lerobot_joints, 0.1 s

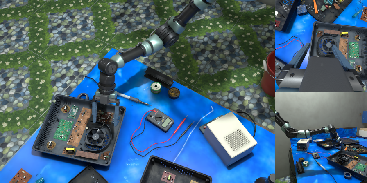R joints -9 39 -20 64 35 -74 -41, 591 298 778, 22 52 -82, 92 -39 0, 80. Torso joints 546. Camera 529 906 1916, -7 -53 -84, -98 20 -4
{"j1.pos": -8.7, "j2.pos": 38.5, "j3.pos": -19.7, "j4.pos": 64.5, "j5.pos": 34.8, "j6.pos": -74.3, "j7.pos": -41.1, "grip.pos": 100, "t1.pos": 546.4}

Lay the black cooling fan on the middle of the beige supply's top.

{"j1.pos": -8.5, "j2.pos": 38.8, "j3.pos": -19.7, "j4.pos": 66.0, "j5.pos": 34.7, "j6.pos": -75.9, "j7.pos": -40.2, "grip.pos": 100, "t1.pos": 522.1}
